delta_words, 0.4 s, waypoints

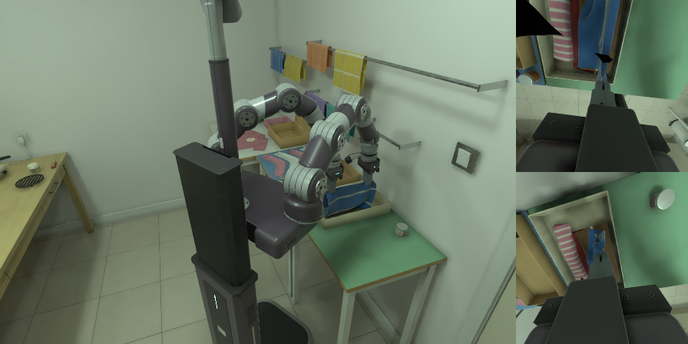R 446 748 1143, 9 100 3, 23 1 -97, 2. L 275 746 1096, 4 100 0, 24 -1 -97, 2. Base. Camera 927, -3 50 86, 100 6 0

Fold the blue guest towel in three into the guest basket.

R right 9 down 24 near 14 cw 1 tipleft 1 open 1 L right 7 down 25 near 13 tipright 1 open 1 B500500501
